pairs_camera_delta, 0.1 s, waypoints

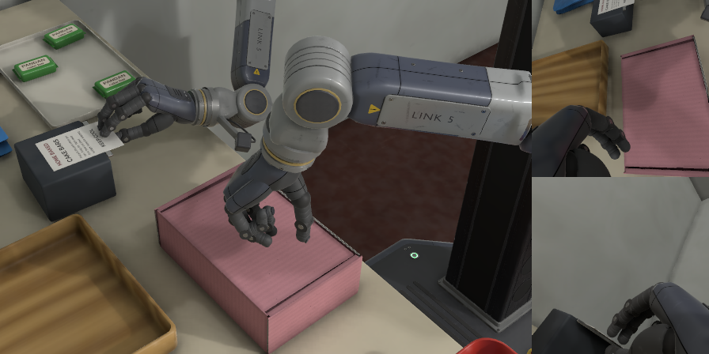R -242 -70 1231, -85 52 -2, -35 -60 -72, 7, tips 15 37 125, 24 58 125, 6 58 125, -10 40 66, -22 39 59. L 21 64 928, 32 78 54, 88 -3 -48, 30, tips 15 -24 125, 23 -69 125, 6 -69 125, -10 -40 66, -22 -39 59. Base. Camera 846, 0 -74 -67

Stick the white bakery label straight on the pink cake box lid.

R: rotation rx=-0.1 ry=-0.5 rz=-0.3 grip=-7 thumb thumb_x=+0 thumb_y=+4 thumb_z=+0 index index_x=+0 index_y=-4 index_z=+0 middle middle_x=+0 middle_y=-4 middle_z=+0 ring ring_x=+0 ring_y=+0 ring_z=+0 little little_x=+0 little_y=+0 little_z=+0 | L: position x=+0 y=+0 z=+0 rotation rx=-0.2 ry=-0.3 rz=-0.2 grip=-1 thumb thumb_x=+0 thumb_y=+0 thumb_z=+0 index index_x=+0 index_y=+0 index_z=+0 middle middle_x=+0 middle_y=+1 middle_z=+0 ring ring_x=+0 ring_y=+0 ring_z=+0 little little_x=+1 little_y=+1 little_z=+0 | base forward=+0 left=+1 turn_left=+0.0
